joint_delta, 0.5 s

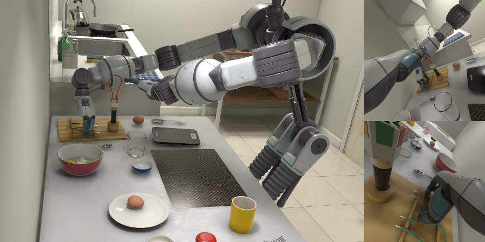R joints 85 23 -67 48 100 -74 -83, 845 -127 18, 0 0 -100, -11 99 0, 20, tips 24 30 133, 25 85 135, 9 55 93. L joints 123 56 -125 118 17 3 64, 639 61 227, 21 -43 -88, -37 80 -48, 35, tips 73 -128 92, 38 -177 119, 6 -190 125. Torso joints 481. Base. Camera 853 1611 808, -23 -90 -37, -97 20 11

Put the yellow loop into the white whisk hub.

R500500500500500500500492t500503500i501492500m500500500 L500500500500500500500501t500500500i500501500m500501500 B500500500
